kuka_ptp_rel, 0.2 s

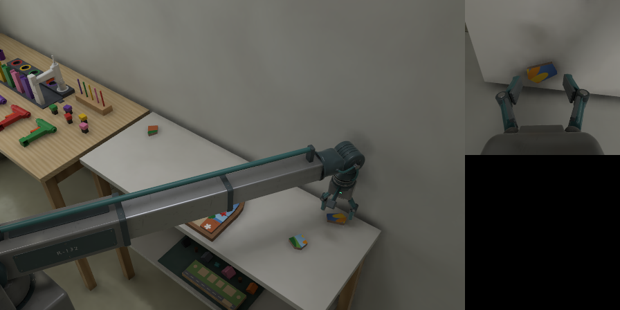R joints 29 87 245 245 0 -87 -39, 883 -456 43, 0 0 -100, -18 98 0, 75. Torso joints 603. Base. Camera -45 -809 1116, 57 48 -66, 63 -78 -2

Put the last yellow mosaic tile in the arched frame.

PTP_REL {A1 0.01, A2 -0.75, A3 0.4, A4 0.4, A5 0.00, A6 0.75, A7 -0.01}
